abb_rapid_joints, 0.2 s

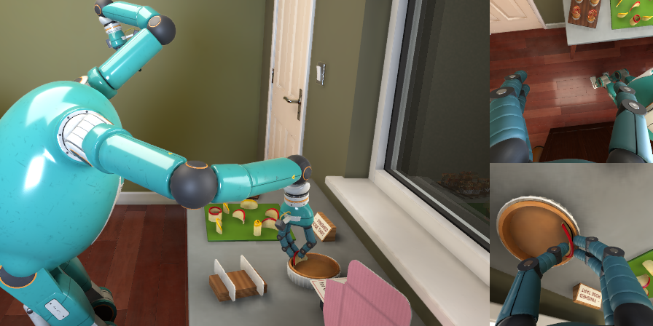R joints 69 80 -47 90 87 -77 -97, 551 -391 55, 14 8 -99, -55 84 -1, 6, tips 0 -12 146, 12 11 147, -12 11 147. L joints 152 24 67 118 52 115 126, 244 429 416, 35 -14 -93, -38 -92 0, 126, tips 0 75 145, 12 -74 147, -12 -74 147. Torso joints 410. Base. Camera 15 -1357 634, 35 89 -30, 94 -35 5
T_ROB_R: MoveAbsJ [69.3,80.1,-47.3,90.5,86.5,-76.8,-96.9], vmax, fine, tool0;
T_ROB_R: g_MoveTo 5.8;
T_ROB_R: Set_thumb [0.0,-12.0,146.0];
T_ROB_R: Set_index [11.5,10.8,147.1];
T_ROB_R: Set_middle [-11.5,10.9,147.1];
T_ROB_L: MoveAbsJ [152.0,24.3,67.0,118.4,51.8,115.2,126.2], vmax, fine, tool0;
T_ROB_L: g_MoveTo 126.1;
T_ROB_L: Set_thumb [0.0,75.2,145.4];
T_ROB_L: Set_index [11.5,-74.1,146.5];
T_ROB_L: Set_middle [-11.5,-74.1,146.5];
Set_torso [410.3];
Set_base [0.0,0.0,0.0];

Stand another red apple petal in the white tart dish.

T_ROB_R: MoveAbsJ [69.4,80.2,-47.2,90.5,86.6,-76.9,-96.9], vmax, fine, tool0;
T_ROB_R: g_MoveTo 11.7;
T_ROB_R: Set_thumb [0.0,-15.3,145.5];
T_ROB_R: Set_index [11.5,14.3,146.6];
T_ROB_R: Set_middle [-11.5,14.4,146.6];
Set_base [0.0,-0.2,0.0];
